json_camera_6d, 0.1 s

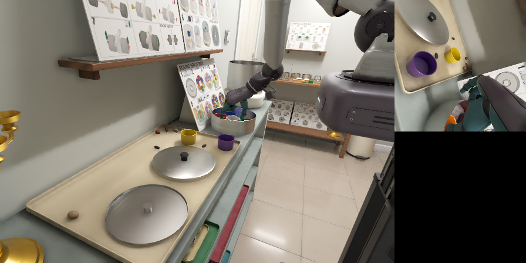R 145 -63 931, -8 71 70, -99 0 -12, 47, tips 15 4 124, 15 89 125, 6 44 74, -10 40 66, -21 39 59. Base. Camera 400, 4 -92 -40
{"arm": {"position": [0.145, -0.063, 0.931], "rotation": [0.085, 0.701, -0.708, -0.993, 0.004, -0.115], "gripper": 0.047, "thumb": [0.015, 0.004, 0.124], "index": [0.015, 0.089, 0.125], "middle": [0.006, 0.044, 0.074], "ring": [-0.010, 0.040, 0.066], "little": [-0.021, 0.039, 0.059]}, "base": [0.000, 0.000, 0.000]}

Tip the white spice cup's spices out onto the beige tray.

{"arm": {"position": [0.155, -0.082, 0.964], "rotation": [0.227, 0.770, -0.597, -0.959, 0.071, -0.273], "gripper": 0.047, "thumb": [0.015, 0.005, 0.124], "index": [0.015, 0.090, 0.125], "middle": [0.006, 0.044, 0.074], "ring": [-0.010, 0.041, 0.065], "little": [-0.021, 0.039, 0.058]}, "base": [0.000, 0.000, 0.000]}
